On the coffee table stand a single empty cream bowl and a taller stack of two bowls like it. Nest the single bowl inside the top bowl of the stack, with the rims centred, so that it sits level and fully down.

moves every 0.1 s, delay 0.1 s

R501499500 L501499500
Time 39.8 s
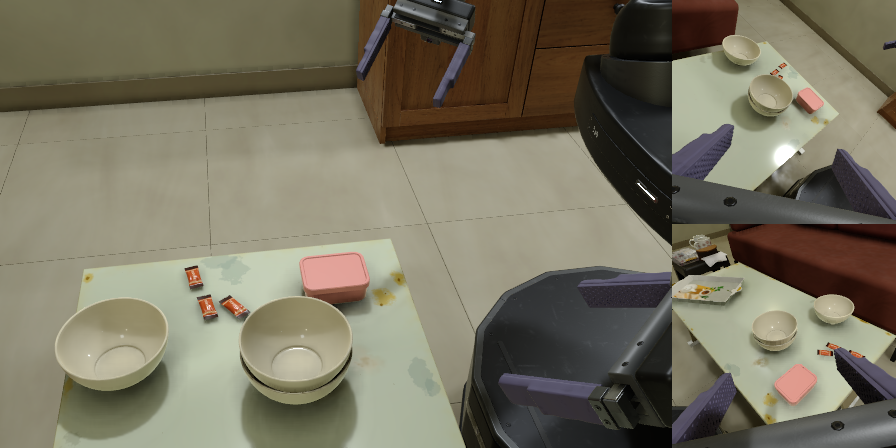C538 R526617477457556430411487545110e591502521 L548609350454563562568481570110e620502346

R501501500 L501501500
R501507500e500508500 L500507500e500507500
R500514500e501515500 L500514500e500515500
R500520500e499520500 L501519501e500520500
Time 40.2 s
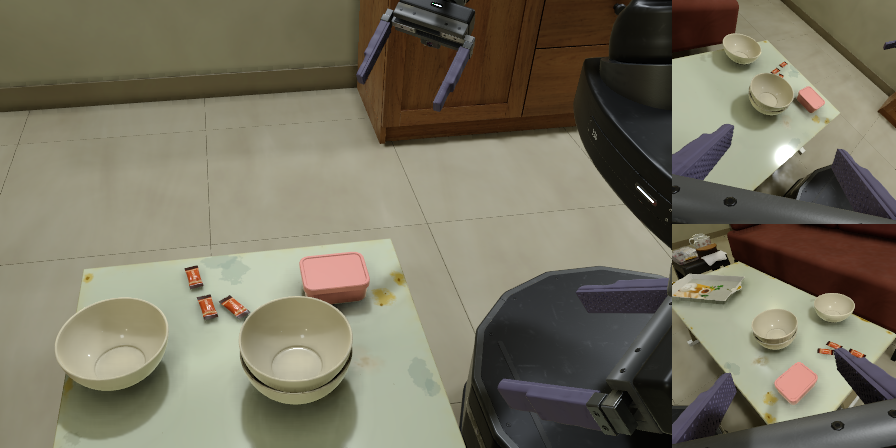C538 R526620477457556430411487545110e590503521 L548612350454563562568481570110e620504346

R500524501e495523501 L501524501e498522498
R500524500e496523501 L500524500e498522498
R501522500e498522501 L500522500e499521499
R501518500e501519500 L501518500e501519501
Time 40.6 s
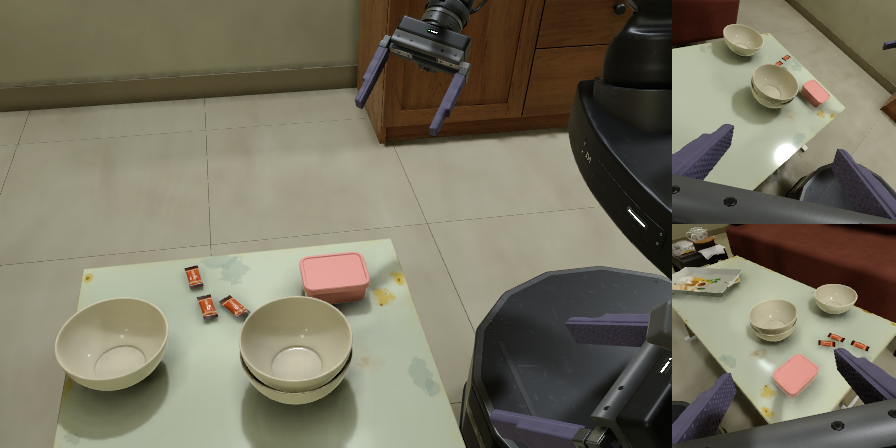C538 R526630477457556430411487545110e589513521 L548622350454563562568481570110e619513346

R501517500e502519500 L501517500e501519501
R501520500e500520500 L501520500e500520500
R500520501e500520500 L500520500e500520500
R500519500e501520500 L500519500e501520501
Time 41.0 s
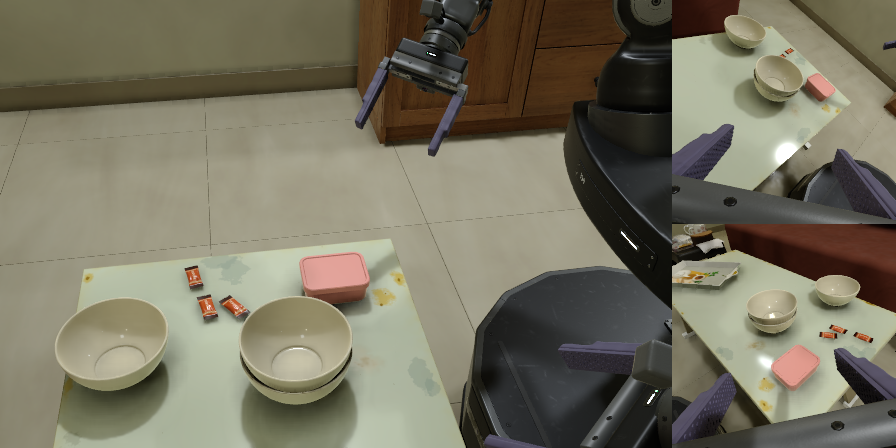C538 R526639477457556430411487545110e589522521 L548631350454563562568481570110e619522346

R501519500e500520500 L501519500e500520500
R501519501e500519500 L501519500e500519500
R501516500e503518499 L501516501e502518502
R500510500e507514497 L500510501e504515504
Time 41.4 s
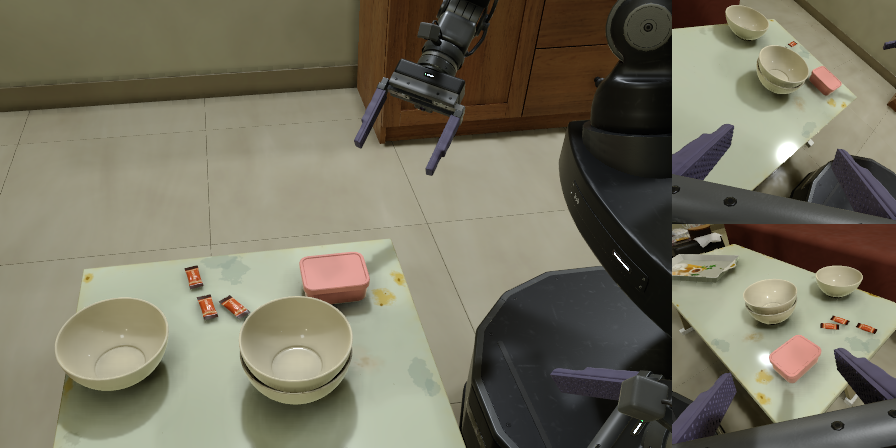C538 R526648477457556430411487545110e589531521 L548640350454563562568481570110e619531346

L500503500
R501500500
hold
hold
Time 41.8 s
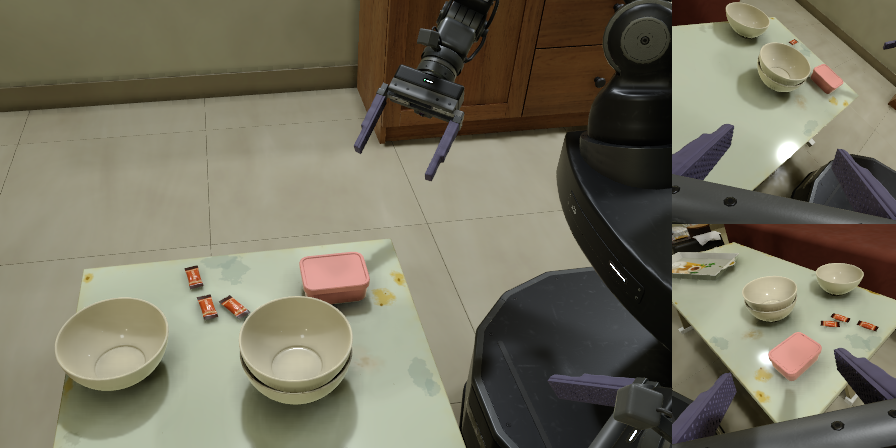C538 R526649477457556430411487545110e591535520 L548641350454563562568481570110e620535347

hold
R493500494503499501490
R485500487506497502480
R477501482508495502500
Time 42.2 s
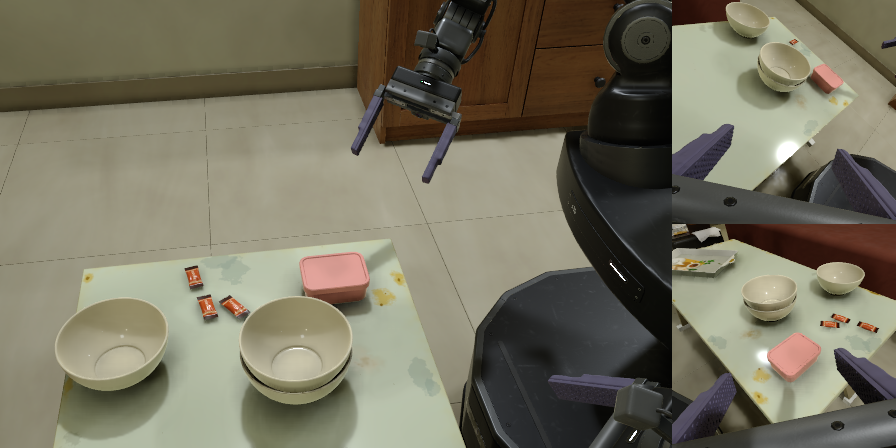C538 R524650475457558431411485543110e591534520 L548641350454563562568481570110e620535346

R471502477510494502470
R466502472513493503500
R463502470514493504471
R462503469514493504500
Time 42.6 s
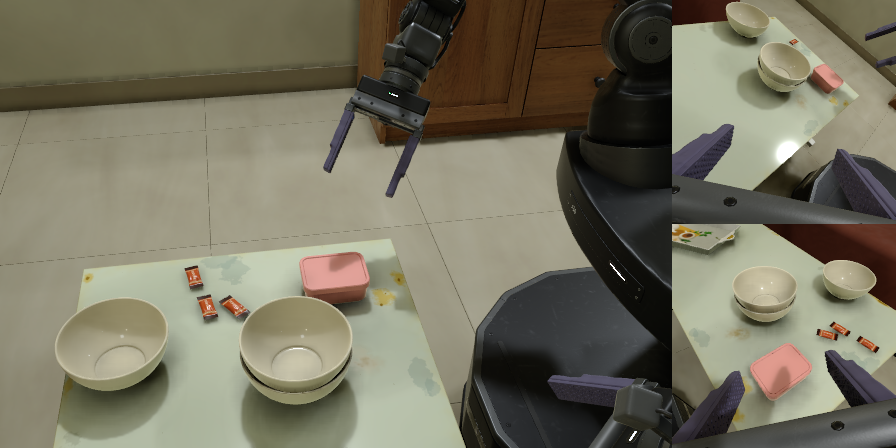C538 R508651463462569438408474528081e582535515 L548641350454563562568481570110e620535346

R461503469515493504479
R460503469515493504500
R460504469515492504487
R460505469515492504500
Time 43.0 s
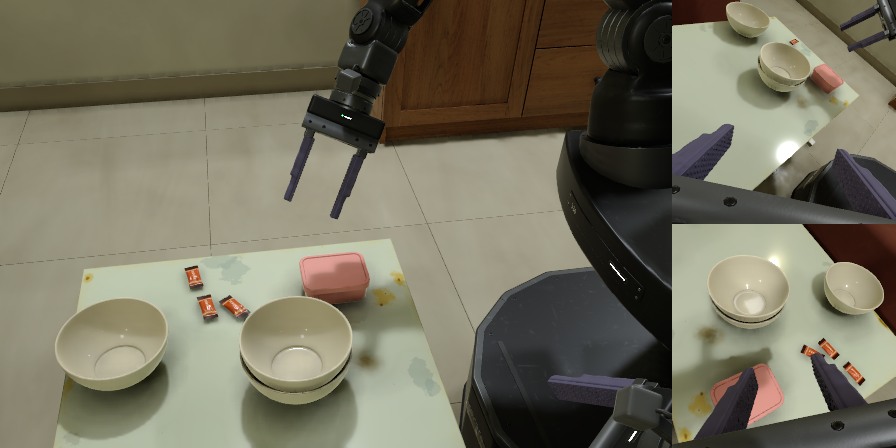C538 R490653449465580451407465510052e570538502 L548641350454563562568481571110e620535346

R460505470514493504488
R460507471515493504500
R460509471515493504500
R460510472515493504500
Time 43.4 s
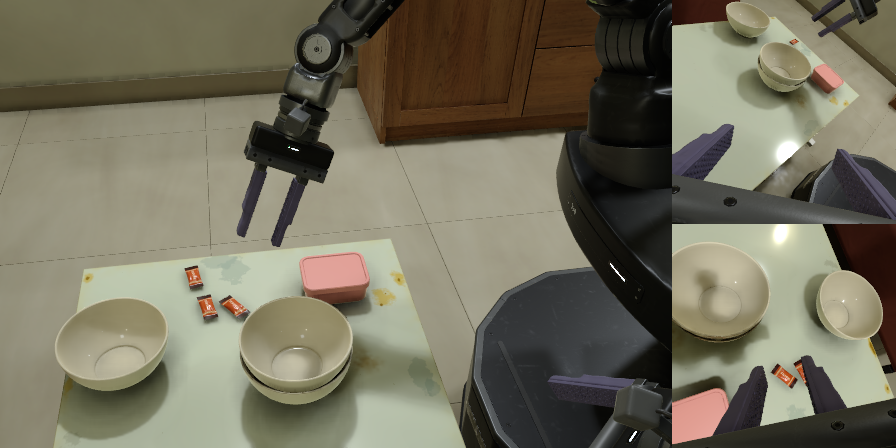C538 R474656436466587463408461493040e562543483 L548641350454563562568481571110e620535347

R460512474515492504500
R462515475514492504500
R466517478513494504500
R472518483511495503500
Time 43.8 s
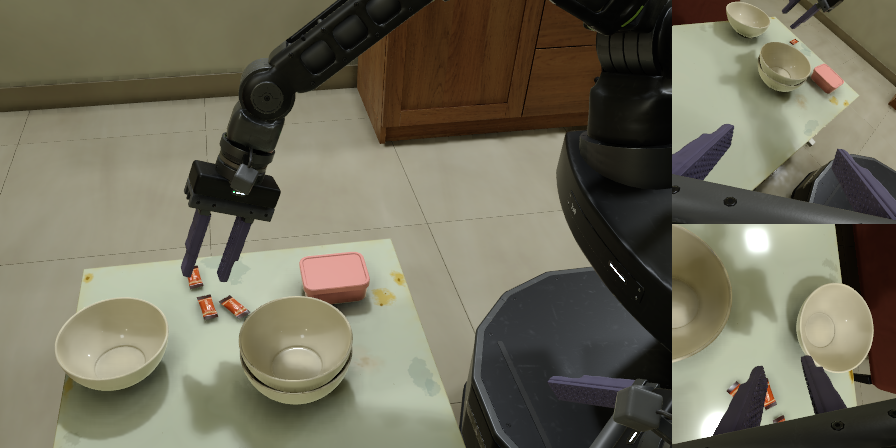C538 R457662424465591478412460474040e554558461 L548641350454563562568481571110e620535347

R478518488508496502500
R485517494
R491514497
R496507499
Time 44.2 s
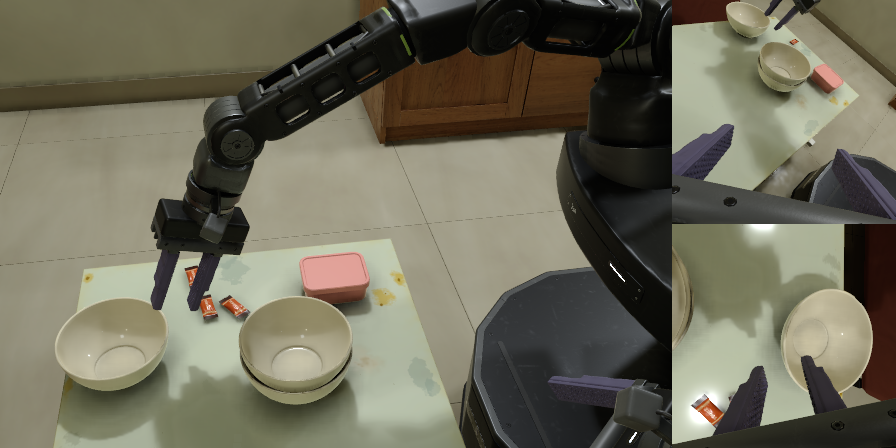C538 R448669419464592486414461466040e549576452 L548641350454563562568481570110e620535347

R499502500
hold
hold
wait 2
R501498502
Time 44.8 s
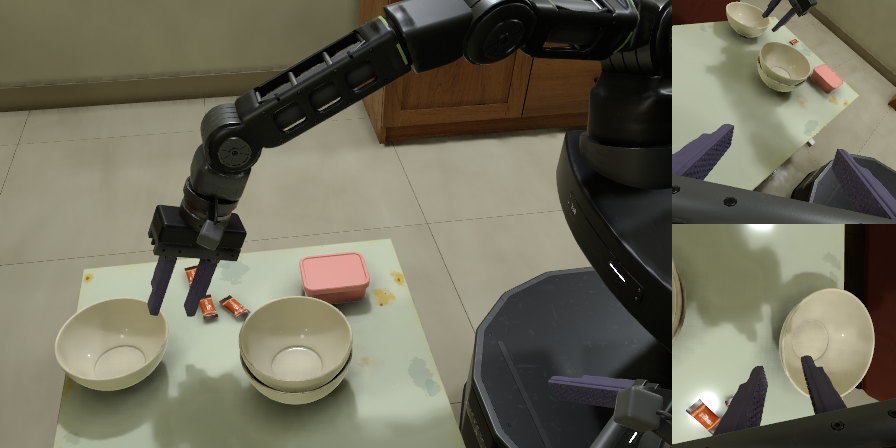C538 R447671419464592485414461466040e548579452 L548641350454563562568481570110e620535346

hold
hold
hold
R498506500
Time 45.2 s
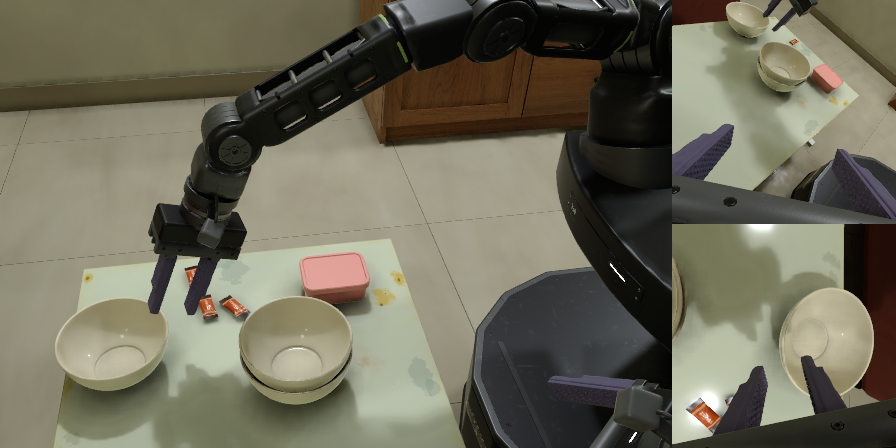C538 R447670419464592485414461466040e548578452 L548641350454563562568481570110e620535346

R495513498
R494516498
R495514497500499501488
R496511498
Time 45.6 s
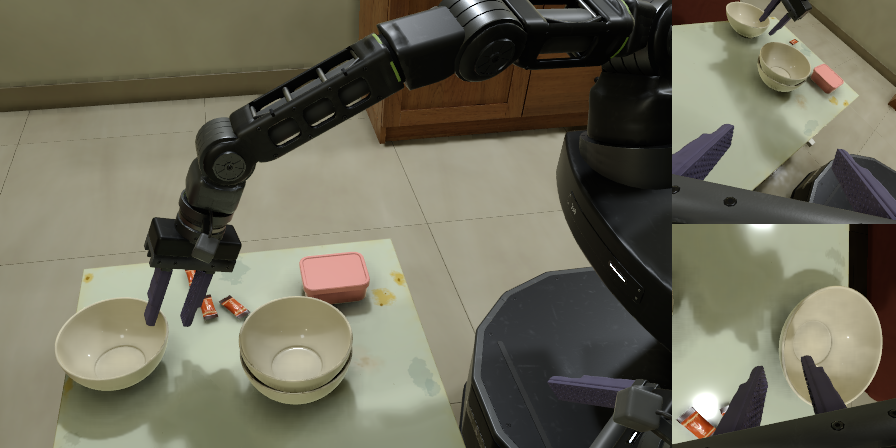C538 R445676418464592486414461466040e546584452 L548641350454563562568481570110e620535347

R497508499
hold
R500500501
R500499500500500500472
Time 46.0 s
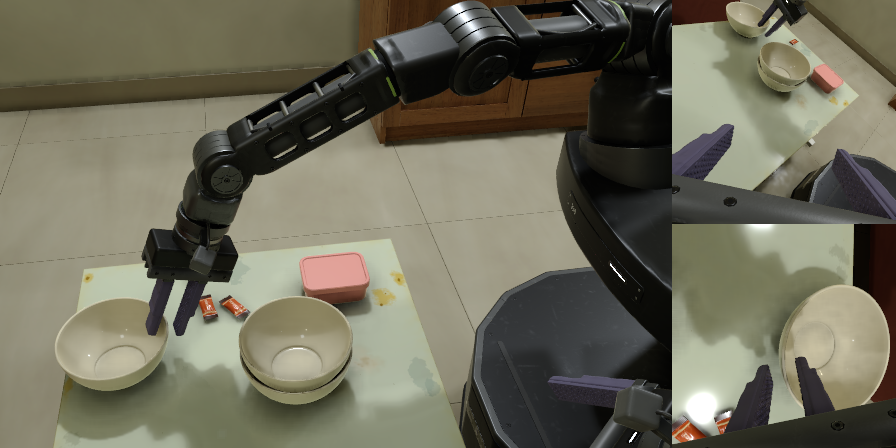C538 R444679417464592485415461465028e545590453 L548641350454563562568481570110e620535347

hold
hold
hold
hold
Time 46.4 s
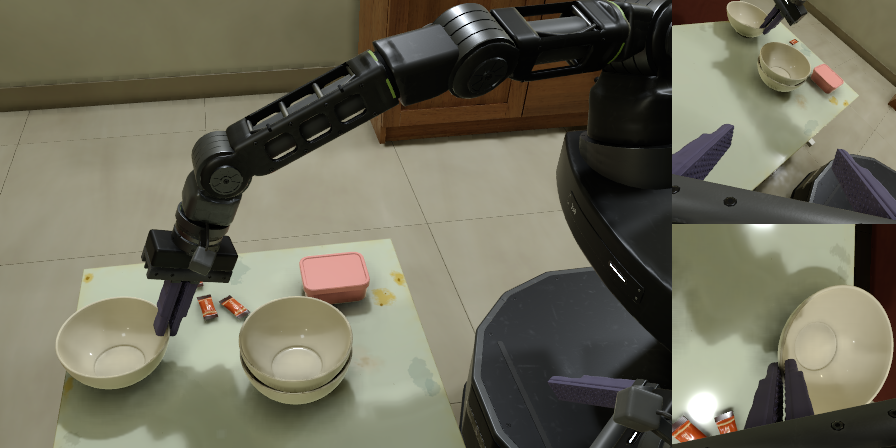C538 R444680417464592486415461465005e545590453 L548641350454563562568481570110e620535346

hold
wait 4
R499497500
hold
R500497500
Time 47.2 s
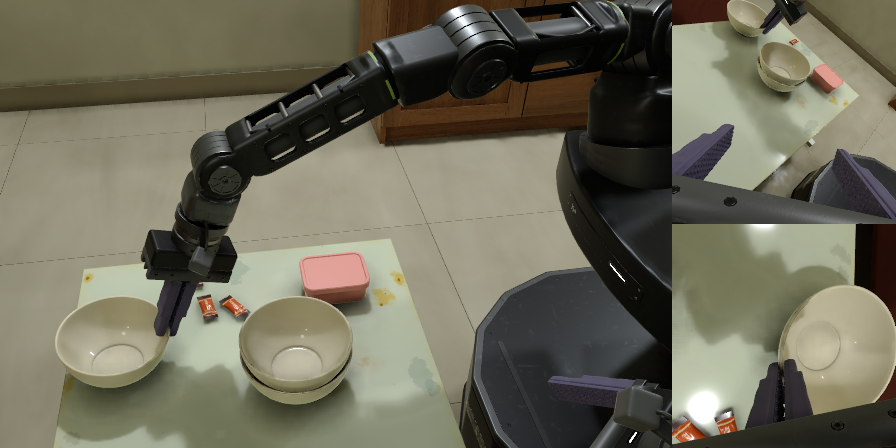C538 R444679417464592486415462465005e545591453 L548641350454563562568481570110e620535347

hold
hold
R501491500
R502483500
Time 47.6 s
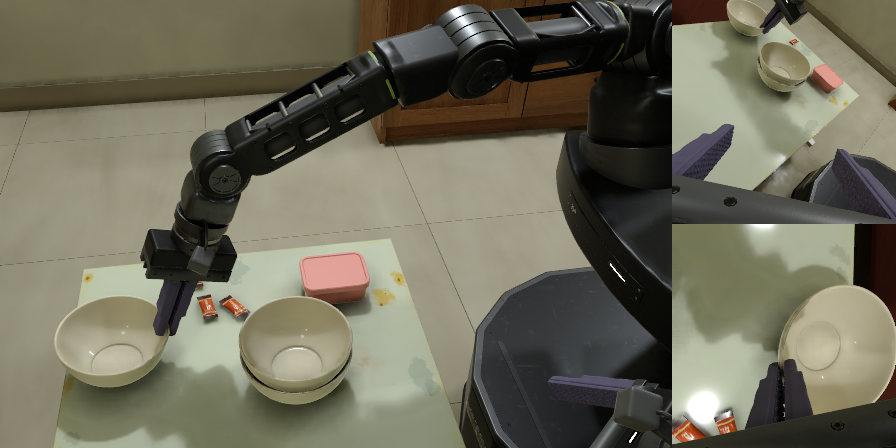C538 R444679417464592486415462465005e545591453 L548641350454563562568481570110e620535347

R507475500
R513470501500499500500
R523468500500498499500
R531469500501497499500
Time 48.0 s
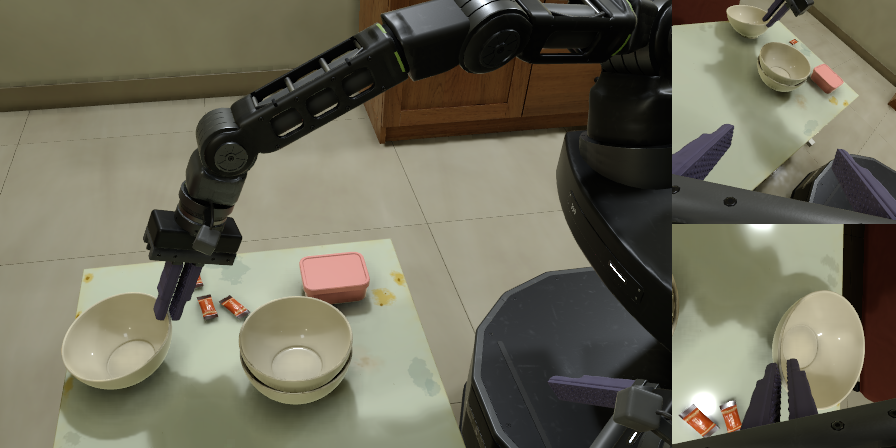C538 R447669417464592485415461465010e548579452 L548641350454563562568481570110e620535346

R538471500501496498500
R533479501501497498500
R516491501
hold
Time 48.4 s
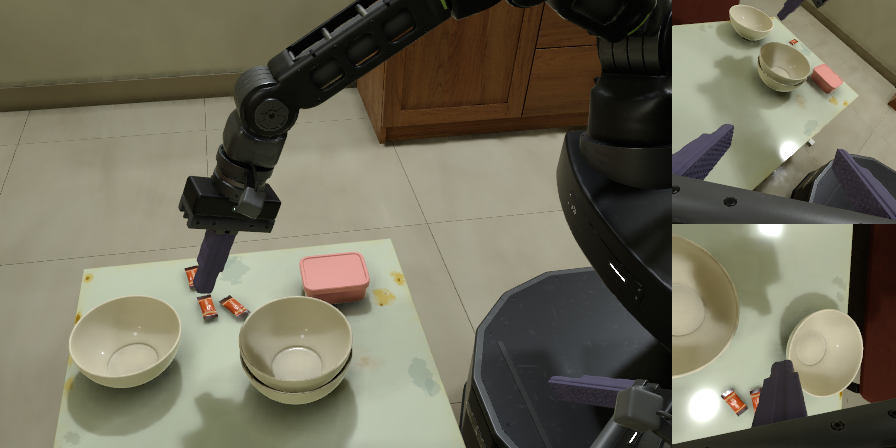C538 R461657417466593484416462460000e558559452 L548641350454563562568481570110e620535346

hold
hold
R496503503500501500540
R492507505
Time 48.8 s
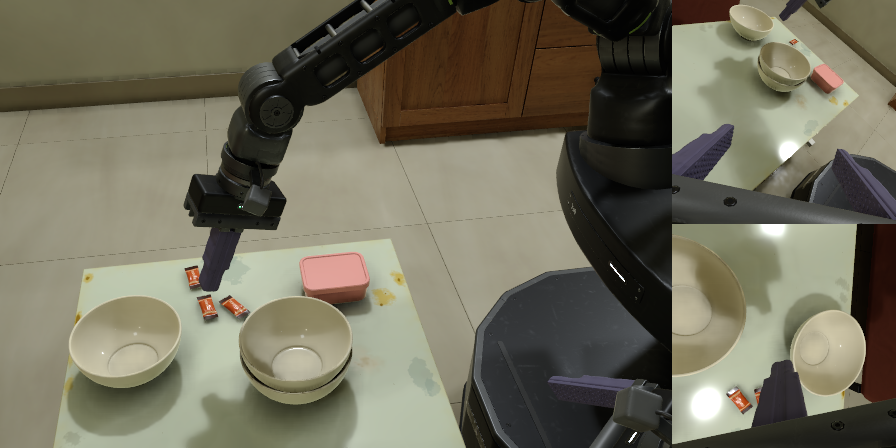C538 R462657417466593485416463460000e558559452 L548641350454563562568481570110e620535346

R489511506500501499500
R486514505500502499500
R485520505500503499500
R485523504500503499500
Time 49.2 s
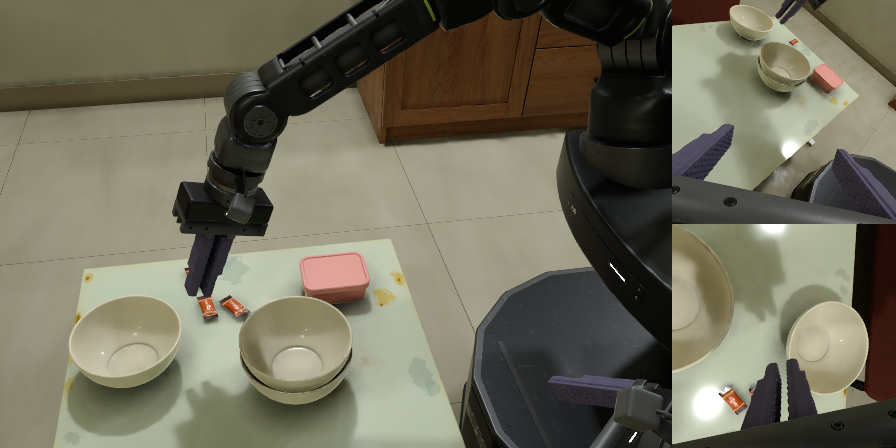C538 R457662419467593486415464462014e554566452 L548641350454563562568481570110e620535347

R487524502500502499500
R489523500
R492520499500501500500
R494516498500501500488
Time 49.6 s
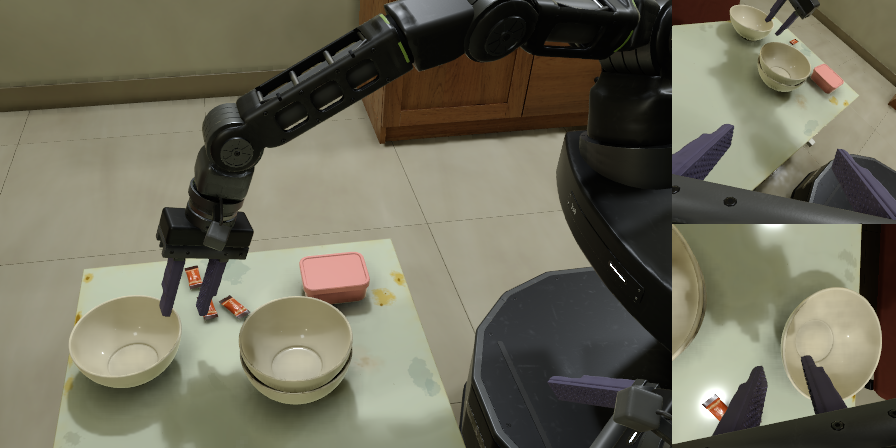C538 R451673419469594487413466464040e548579452 L548641350454563562568481570110e620535347

R496512498
R497508500
R499503500
R500500500
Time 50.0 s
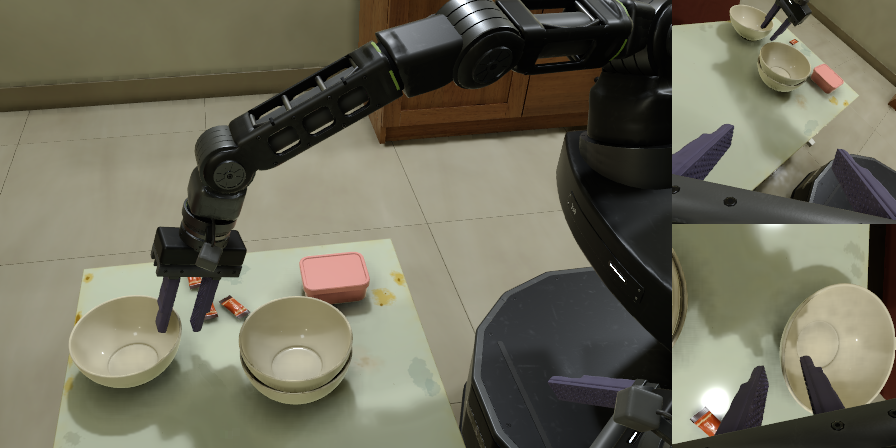C538 R448679419469594488412466465033e546587452 L548641350454563562568481570110e620535347

R501500500500500501472
hold
hold
R500498501
